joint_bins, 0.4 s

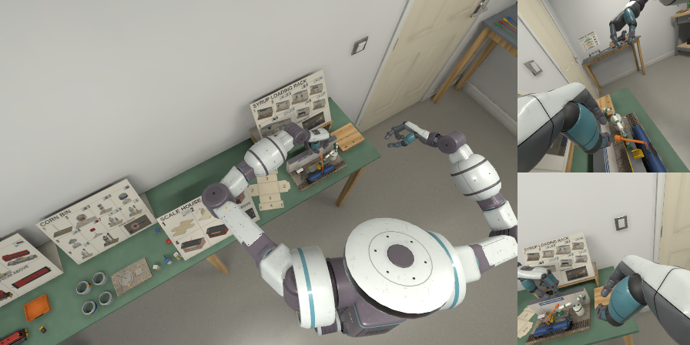R joints 21 65 -4 112 90 -53 32, 620 -340 1129, 1 71 -71, 100 0 2, 9, tips 22 37 153, 23 79 155, 9 54 92. L joints 78 36 -75 98 84 -50 -5, 679 -40 1033, -7 -18 -98, -47 87 -13, 9, tips 21 -37 153, 24 -78 155, 9 -54 93. Torso joints 551. Base. Camera -60 319 2392, 43 -2 -90, -12 -99 -4

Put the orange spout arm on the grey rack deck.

127 128 128 128 128 128 128 20 128 128 128 128 128 128 128 128 128 133 128 130 132 128 122 133 31 128 132 128 127 123 128 128 128 128 128 128 128 128
